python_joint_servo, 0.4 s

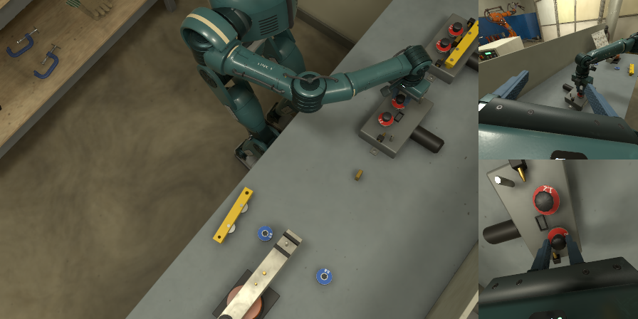R joints 91 -4 -97 57 -86 84 155, 520 66 94, 0 0 -100, -100 7 0, 30. L joints 31 37 34 118 -87 91 -36, 428 323 376, 69 -71 -16, -71 -61 -34, 110. Torso joints 401. Base. Camera 699 -694 1438, -31 22 -93, 77 63 -11
right.servo_j([1.586, -0.071, -1.692, 1.003, -1.493, 1.471, 2.708])
right.gripper.move(0.030)
left.servo_j([0.535, 0.645, 0.589, 2.068, -1.512, 1.596, -0.635])
left.gripper.move(0.110)
torso.move(0.401)
base.move(0.000, 0.000, 0.000)

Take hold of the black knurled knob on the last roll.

right.servo_j([1.573, -0.078, -1.679, 0.989, -1.506, 1.485, 1.843])
right.gripper.move(0.040)
left.servo_j([0.534, 0.645, 0.590, 2.069, -1.513, 1.596, -0.636])
